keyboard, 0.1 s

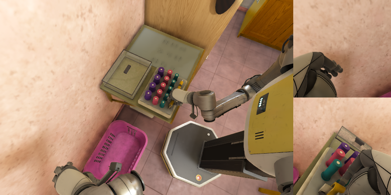R 174 852 314, -8 99 6, -84 -10 54, 5, tips 16 35 134, 17 63 136, 7 49 68, -11 47 60. L -179 570 -40, 0 100 0, 94 0 -35, 104, tips 9 10 133, 25 -112 135, 6 -113 135, -11 -113 131. Base. Camera 950, 3 93 37, 100 -3 0

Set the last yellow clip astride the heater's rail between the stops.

R> f2 x5
